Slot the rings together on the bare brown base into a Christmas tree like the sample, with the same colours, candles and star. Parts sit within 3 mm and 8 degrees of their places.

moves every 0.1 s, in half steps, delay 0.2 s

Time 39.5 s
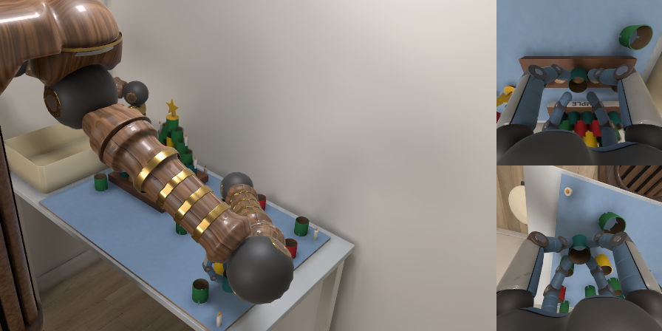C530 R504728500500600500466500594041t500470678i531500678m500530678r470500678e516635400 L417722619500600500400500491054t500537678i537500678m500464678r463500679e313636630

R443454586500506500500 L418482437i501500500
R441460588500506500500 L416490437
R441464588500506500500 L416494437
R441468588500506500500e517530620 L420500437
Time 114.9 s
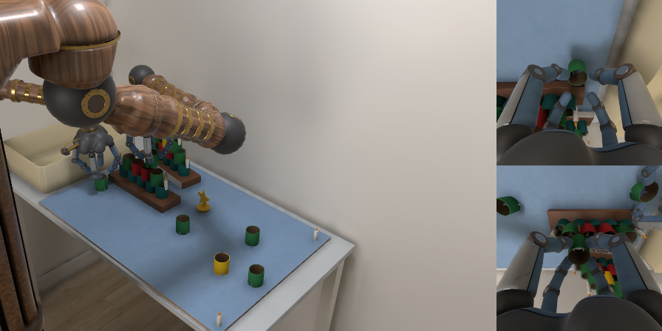C530 R431708614505600507490494599041t500470678i530500678m500531678r469499677e495641530 L382732625504599517401506487056t500538679i537500678m500462679r462500679e277645608

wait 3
R500506498500498500500 L500510496
R500512498500494502500 L500522496
R500516498 L500530496
R502516498 L502532498t500498500i498500500m500503500r503500500
R500514496i494500497r504500499 L502530496t500495500i496500500m500505500r505500500
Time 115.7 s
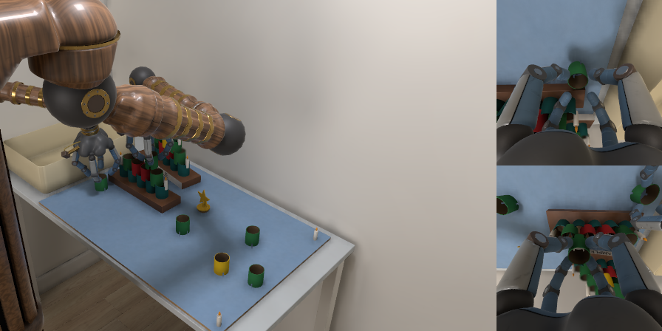C530 R431710614504600507488494599041t500470678i530500678m500531678r469499677e495642529 L382736624504599517401506487056t500538679i537500678m500462679r462500679e277647607

R500512496t500502499i495500498m500496499r503500499 L500522496m500505500
R500512498t500501500i498500500m500499500r501500500 L500512498t500495500i496500500m500504500r505500500
R500510498t500499500i501500500m500501500r500500499 L500506498t500499500i499500500m500502499r502500499
R500508496t500499500i501500500m500501500r499500500 Lt500496498i494500498m500507497r506500497
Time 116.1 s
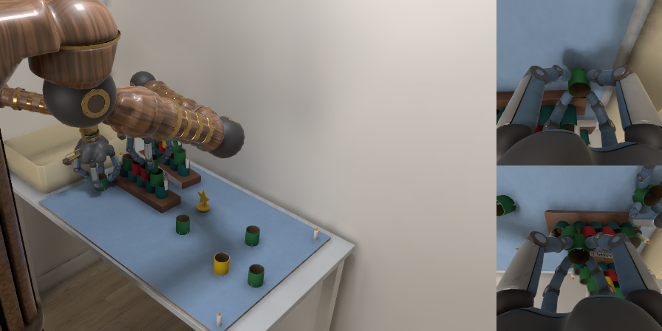C530 R431714614504600507488494599042t500469678i530500678m500531678r468499678e494644529 L382742624504599517401506487045t500532679i533500678m500467679r467500679e278649606

Rt500498500i502500500m500502500r498500500 Lt500499500i500501500m500501500r501500500
R500502498t500497500i503500500m500502500r498500500 Lt500497499i496500499m500505499r504500499
R500498498m500503500r497500500e500492506 L500496498t500496499i494500498m500507498r507500498
R500484496t500497500i504500500m500503500 L500484498t500496498m500507497
